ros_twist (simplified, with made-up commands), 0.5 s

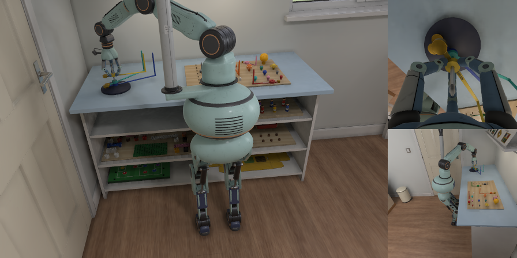R 409 511 875, 0 0 -100, 58 -81 0, 23, tips 0 -18 146, 17 10 145, -17 10 146. Base. Camera -1275 254 1536, 84 -9 -54, -14 -99 -5

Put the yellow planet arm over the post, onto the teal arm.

twist: {linear: {x: 0.000, y: 0.001, z: -0.048}, angular: {x: 0.00, y: 0.00, z: 0.00}}
gripper: {position: 0.010}
thumb: {thumb_x: 0.000, thumb_y: -0.034, thumb_z: 0.016}
index: {index_x: 0.038, index_y: 0.020, index_z: 0.020}
middle: {middle_x: -0.042, middle_y: 0.027, middle_z: 0.024}
cmd_vel: {linear: {x: 0.000, y: 0.000}, angular: {z: 0.000}}
